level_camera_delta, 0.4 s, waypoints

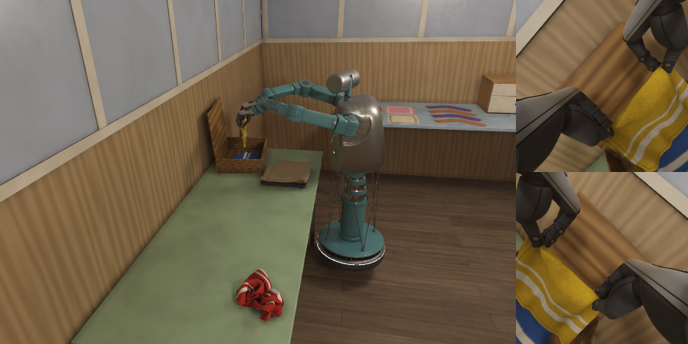R -116 765 2451, -32 95 0, -95 -32 -4, 0, tips 12 36 124, 21 47 124, 6 50 125. L -130 765 2302, -32 95 6, 92 32 -23, 0, tips 17 -35 124, 21 -49 125, 4 -48 125. Base. Camera 1040, -1 43 90, 100 3 0

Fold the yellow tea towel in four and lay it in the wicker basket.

R475518503501501508500t507536481i497476486m499486493 L475518504501501509500t503461480i496527485m502513492 B500500500
